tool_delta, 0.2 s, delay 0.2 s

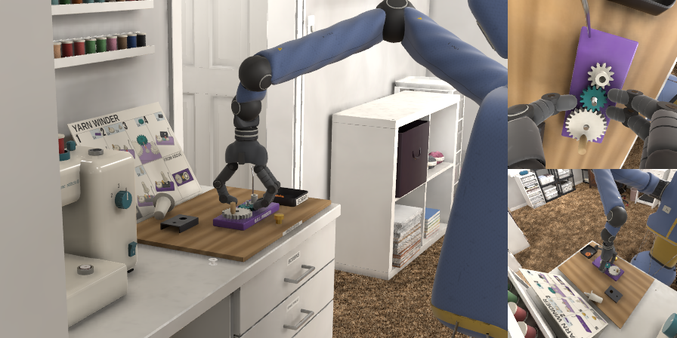R -17 597 2064, 0 100 0, 96 0 -28, 46, tips 0 -36 158, 15 33 160, -15 33 160. Camera 1426, 0 23 97, 100 0 0

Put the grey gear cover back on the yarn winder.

R469461446500500507516t500493511i500509510m500508510
